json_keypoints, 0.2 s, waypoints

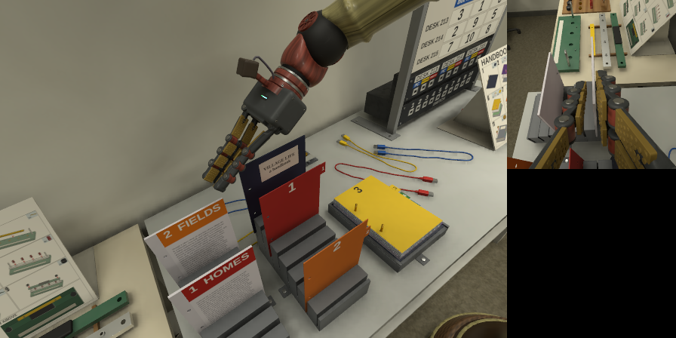R 627 579 336, 5 81 -59, 100 -8 -1, 12. Base. Camera 304 688 630, 67 -36 -65, -58 -80 -15
{"arm": {"points": [620.9, 482.4, 405.8, 611.5, 580.7, 335.7, 643.4, 578.3, 335.3]}, "base": [0.0, 0.0, 0.000]}

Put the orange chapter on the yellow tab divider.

{"arm": {"points": [624.4, 501.7, 376.5, 614.9, 600.1, 306.6, 646.7, 597.0, 305.3]}, "base": [-0.1, -0.7, 0.000]}
